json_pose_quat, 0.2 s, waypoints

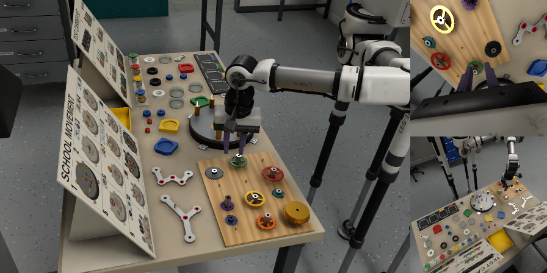R 649 154 89, -1 -1 -100, 96 -30 0, 27. Base. Camera 926 861 702, -21 -76 -61, -97 24 4
{"arm": {"position": [0.649, 0.154, 0.089], "rotation": [0.003, 0.805, 0.594, -0.006], "gripper": 0.027}, "base": [0.000, 0.000, 0.000]}

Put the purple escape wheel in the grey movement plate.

{"arm": {"position": [0.673, 0.210, 0.079], "rotation": [0.000, 0.800, 0.600, -0.007]}}
